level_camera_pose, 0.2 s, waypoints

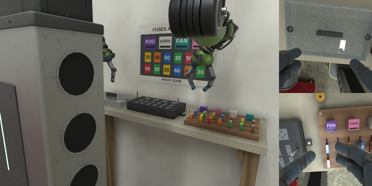R 253 135 749, 0 100 0, 84 0 -54, 32, tips 0 -25 146, 12 24 147, -12 24 147. L -177 132 943, 1 100 4, 84 1 -55, 80, tips 0 49 145, 12 -48 147, -12 -48 147. Base. Camera 1118, 0 22 98, 100 -1 0
R563534437500600500584500446032t500500500i500500500m500500500 L456533486501600504584501445080t500500500i500500500m500500500 B500500500

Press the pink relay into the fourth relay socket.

R568530436500600500584500446032t500500501 L456533486501600504584501445081t500500501
